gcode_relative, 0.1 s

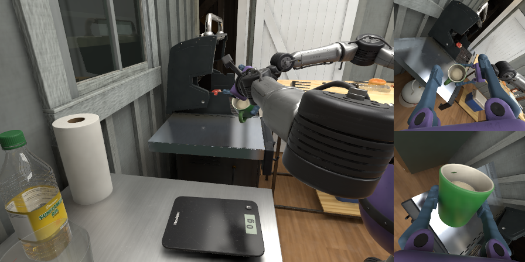R 581 179 162, 27 57 -77, 92 7 38, 77. L 499 315 288, 88 -45 -12, -16 -55 82, 76. Camera -59 832 436, 77 -51 -39, -56 -83 -2

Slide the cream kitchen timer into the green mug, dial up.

T1 G91 G1 X6.0 Y-2.3 Z-5.0 A3.9 B1.3 C-0.6 S67.0
T2 G91 G1 X-3.4 Y6.0 Z13.4
